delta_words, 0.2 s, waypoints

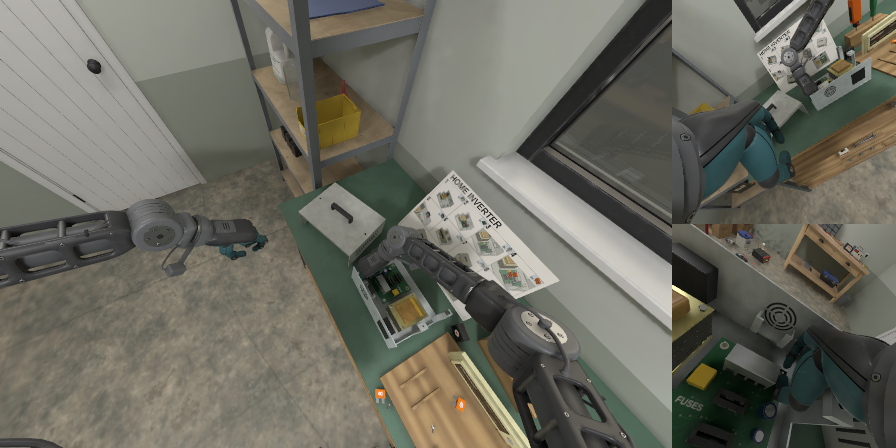R 125 797 260, 8 100 2, -92 8 -37, 4, tips 18 33 107, 18 60 108, 7 44 68, -10 41 61. L -222 536 239, -1 100 -1, -88 -1 -47, 6, tips 18 -32 106, 18 -62 108, 7 -44 74, -10 -40 66. Base. Head 11 59. Camera 828, 0 86 52, 100 0 0

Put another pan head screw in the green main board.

R left 2 up 11 near 1 tipaway 0 open 1t500500500i499502500m500500500r500500500 L left 1 near 1 open 1t500500500i500500500m500500499r500500500 B500500500 E500500
